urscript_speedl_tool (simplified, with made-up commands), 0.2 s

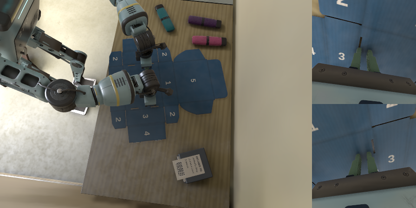R -29 971 339, 0 100 -2, 9 -2 -100, 16. L -48 971 523, 0 100 1, 9 1 -100, 16. Base. Camera 986, 0 95 31, 100 0 0

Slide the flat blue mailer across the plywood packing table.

right: speedl(in_tool([-0.017, -0.013, 0.038, 0.00, 0.00, 0.04]), a=5)
right: rq_move(217)
left: speedl(in_tool([-0.009, -0.009, 0.036, 0.00, 0.00, 0.02]), a=5)
left: rq_move(218)
set_base([0.000, 0.000, 0.00])
